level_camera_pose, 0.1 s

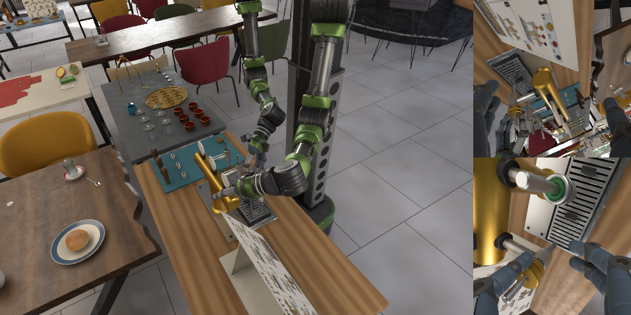R -5 807 836, -23 93 -29, 57 37 73, 45, tips 0 -33 146, 12 29 147, -12 29 147. L -54 710 614, -36 84 40, -93 -35 -11, 126, tips 0 75 146, 12 -74 147, -12 -74 147. Base. Camera 1003, -5 66 75, 100 8 0
R499702459477593471557537573045t500500500i500500500m500500500 L487677404464584540407465489126t500500500i500500500m500500500 B500500500

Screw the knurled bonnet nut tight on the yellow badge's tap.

R506702459478593470555537575040t500504499 Lt500500499m500499500
